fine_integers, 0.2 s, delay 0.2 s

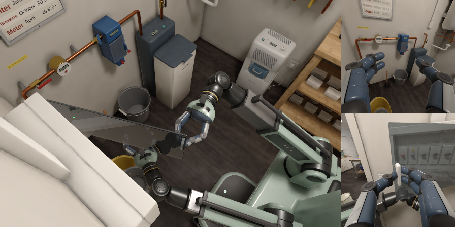R 456 214 1322, -18 98 0, 98 18 0, 3, tips 0 -9 145, 12 11 146, -12 11 147. L 665 238 1095, 89 -43 -14, -43 -90 5, 67, tips 0 48 146, 12 -37 147, -12 -37 147. Camera 333 435 1951, 30 -37 -88, -77 -64 1
45585,21427,132170,-10706,-12896,-10709,262,0,-862,14506,1152,1108,14625,-1152,1110,14651,66527,23795,109501,21073,-4341,18132,6746,0,4767,14581,1152,-3689,14673,-1152,-3689,14673

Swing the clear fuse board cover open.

52693,11974,132116,-9447,-13548,-9451,0,0,653,13795,1151,-85,14082,-1151,-82,14118,65990,26531,116157,22446,-2625,18733,3472,0,3084,14582,1152,-1795,14679,-1151,-1795,14679
